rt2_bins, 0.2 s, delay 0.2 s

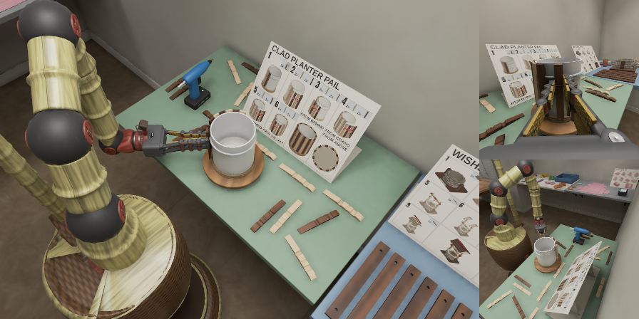R 405 53 151, 71 -70 0, -70 -71 0, 18. Base. Camera 23 -472 1001, 40 38 -83, 69 -72 0

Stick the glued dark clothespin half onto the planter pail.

0 128 128 128 128 128 128 191 128 128 128
